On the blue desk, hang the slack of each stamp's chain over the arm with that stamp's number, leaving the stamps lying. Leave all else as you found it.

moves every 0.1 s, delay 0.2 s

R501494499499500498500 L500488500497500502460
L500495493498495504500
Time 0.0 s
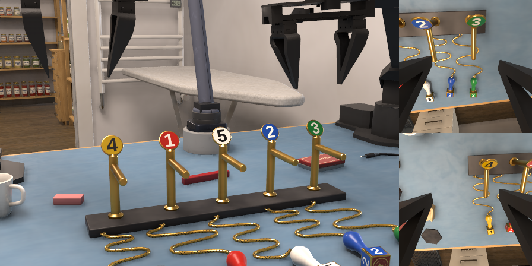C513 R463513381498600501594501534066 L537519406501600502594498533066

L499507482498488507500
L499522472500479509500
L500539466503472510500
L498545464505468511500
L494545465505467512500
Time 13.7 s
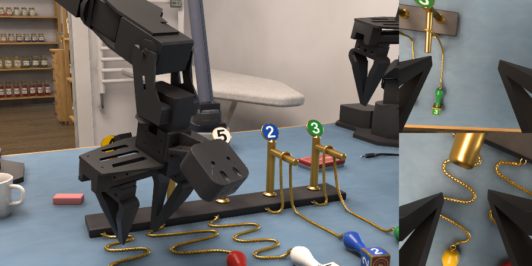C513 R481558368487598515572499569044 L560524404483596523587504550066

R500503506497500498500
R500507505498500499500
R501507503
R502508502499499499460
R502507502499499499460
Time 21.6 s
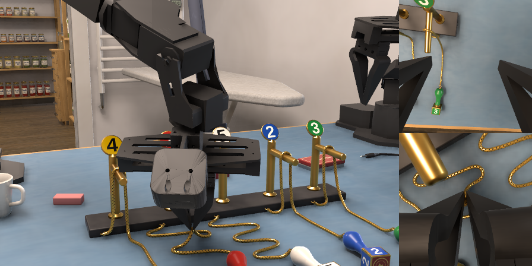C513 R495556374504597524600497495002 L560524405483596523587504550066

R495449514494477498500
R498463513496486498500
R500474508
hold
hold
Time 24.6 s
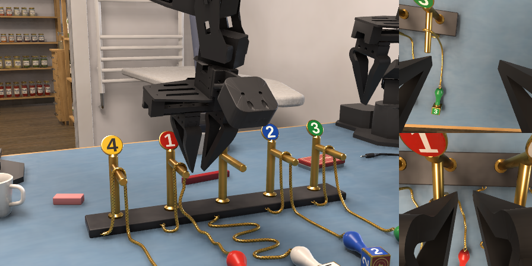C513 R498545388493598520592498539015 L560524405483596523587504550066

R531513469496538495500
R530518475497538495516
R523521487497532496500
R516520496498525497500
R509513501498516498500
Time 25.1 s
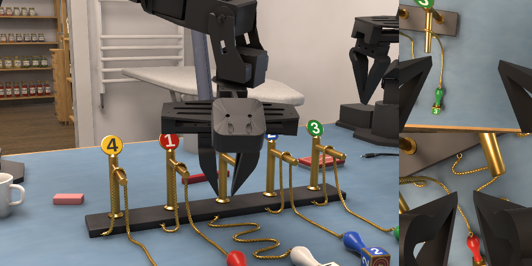C513 R507551379503598517600498495020 L560524405483596523587504550066

hold
hold
hold
hold
hold
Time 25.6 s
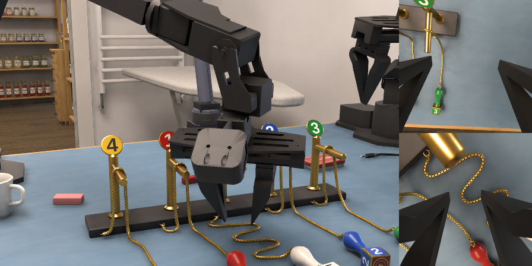C513 R510557378508599514596496472031 L560524405483596523587504550066

hold
R503500504
R503504506
R503507506
R503508506
R504508504
R503507502500499498469
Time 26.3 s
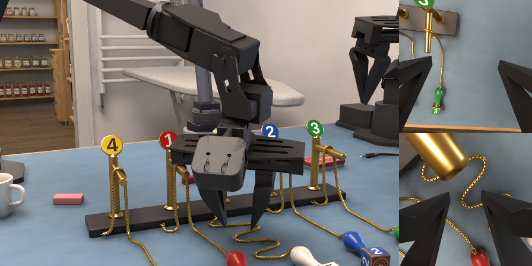C513 R510560379508599514596496472031 L560524405483596523587504550066

R503504502
hold
hold
hold
hold
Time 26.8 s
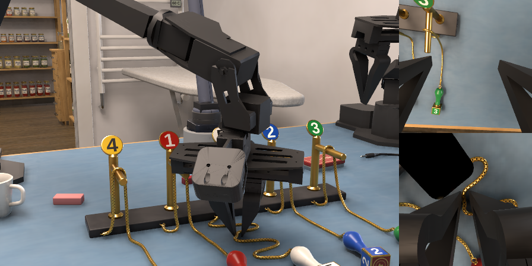C513 R510562379509599514596496472004 L560524405483596523587504550066

R503497501
R505479495498497497500
R506458491497492496500
R506438494497482496500
R505423499497472496500
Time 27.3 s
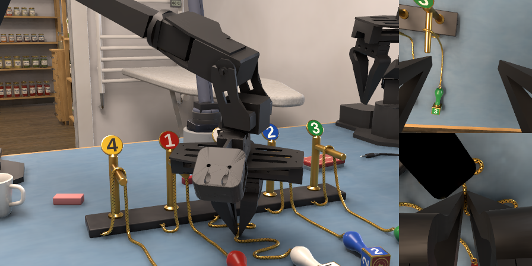C513 R510562380508599515596496473003 L560524405483596523587504550066

R502415505497464496500
R499415510497461496500
R499424514497465496500
R499435516498473496500
R500450512498484496500
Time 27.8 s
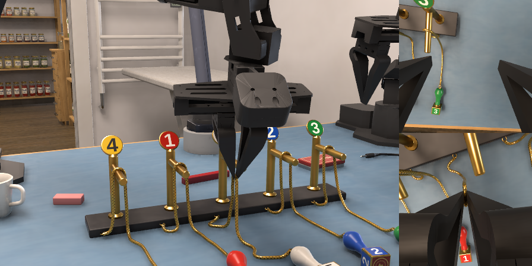C513 R509541380501599517599497514003 L560524405483596523587504550066

R501464507
hold
hold
hold
hold
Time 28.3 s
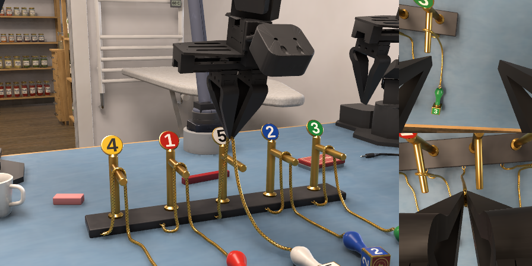C513 R508532384497598517595497532003 L560524405483596523587504550066

hold
R509485506498499496500
R514491511498498498500
R520494517499498498500
R522498522500496499500
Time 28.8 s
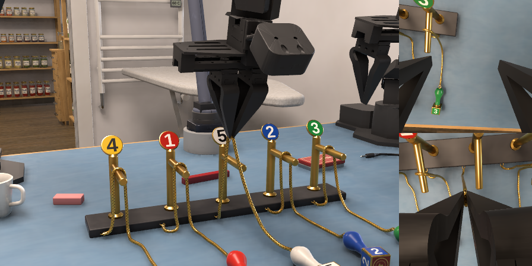C513 R508532384497598517595497532003 L560524405483596523587504550066

R517503523501495499500
R511508522502493498500
R509515520502493499500
R509521518502493500500
R508517514
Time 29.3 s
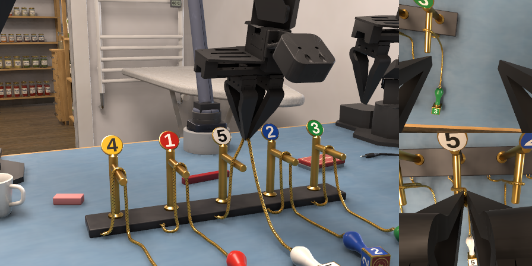C513 R514535391496598518593497537003 L560524405483596523587504550066

hold
R504500506
hold
hold
hold
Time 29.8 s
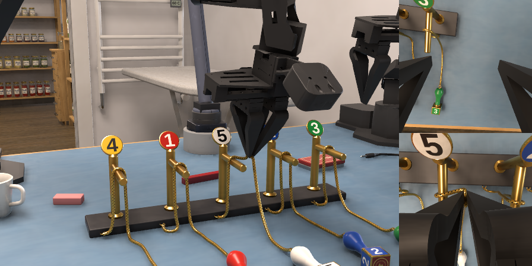C513 R515542395493598520591498541003 L560524405483596523587504550066

R502490501499499497512
R501483498499500496518
R499473489
R497458479498500496540
R493438471498500495540
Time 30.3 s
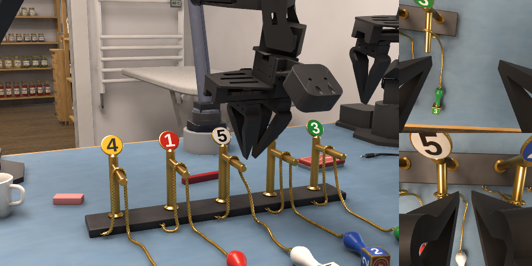C513 R515542395493598519591498541017 L560523405483596523587504550066

R488427468497501494537
R485438476498501495500
R484454485
R489467493
hold
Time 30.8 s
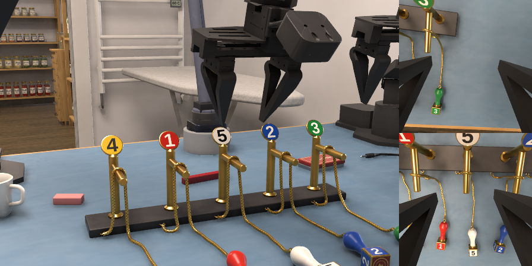C513 R511527387493598520591498541061 L560523405483596523587504550066

hold
hold
hold
hold
hold
hold
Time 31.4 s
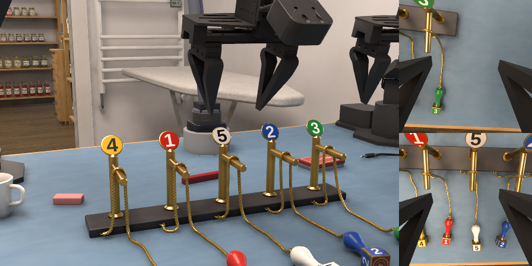C513 R509525386494598519591497541066 L560523405483596523587504550066

hold
hold
hold
hold
hold
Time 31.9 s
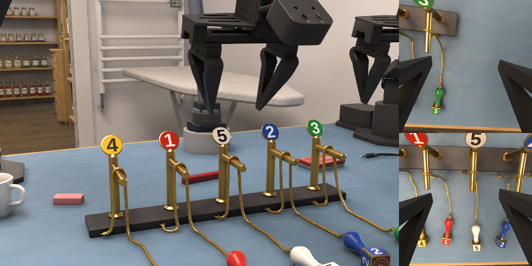C513 R509525386494598519591497541066 L560523405483596523587504550066

hold
hold
hold
hold
hold
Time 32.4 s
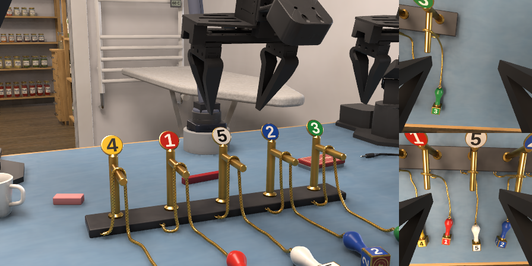C513 R509525386494598519591497541066 L560523405483596523587504550066

done
